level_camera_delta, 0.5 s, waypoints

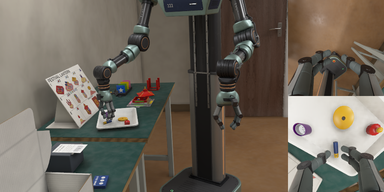R -233 542 1643, 0 100 0, 67 0 -74, 26, tips 0 -22 146, 12 21 147, -12 21 147. L 303 489 1262, 0 100 -1, -100 0 -8, 26, tips 0 22 146, 12 -20 146, -12 -20 146. Base. Camera 583, -2 26 97, 100 7 0

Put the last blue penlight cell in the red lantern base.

R500520500500500500480t500510500i500488500m500489500 L500500500500500500501t500500500i500500500m500500500 B500500500
